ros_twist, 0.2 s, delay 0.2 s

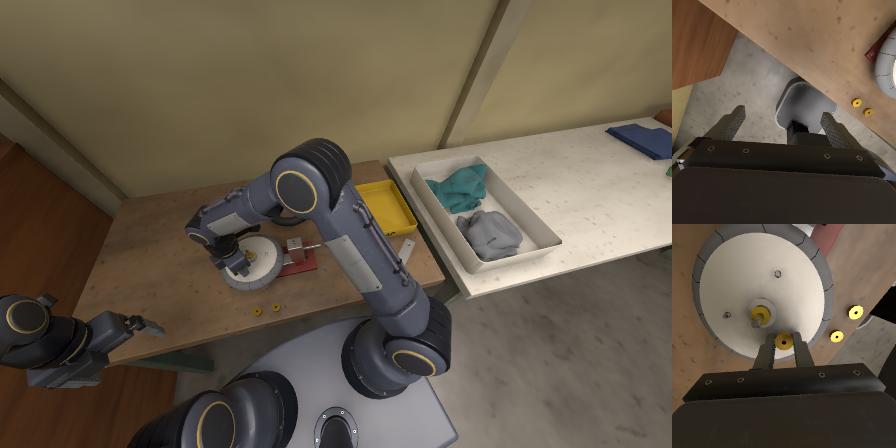R 416 123 887, 0 0 -100, -93 -37 0, 25. L 252 338 991, 0 0 -100, 36 -93 0, 110. Base. Camera 40 -26 1508, 55 -23 -80, -38 -92 0

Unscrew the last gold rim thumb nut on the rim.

right_twist: {linear: {x: 0.000, y: 0.003, z: 0.000}, angular: {x: -0.01, y: 0.00, z: 0.45}}
right_gripper: {position: 0.000}
left_twist: {linear: {x: 0.000, y: 0.000, z: 0.000}, angular: {x: 0.00, y: 0.00, z: 0.00}}
left_gripper: {position: 0.110}
cmd_vel: {linear: {x: 0.000, y: 0.000}, angular: {z: 0.00}}
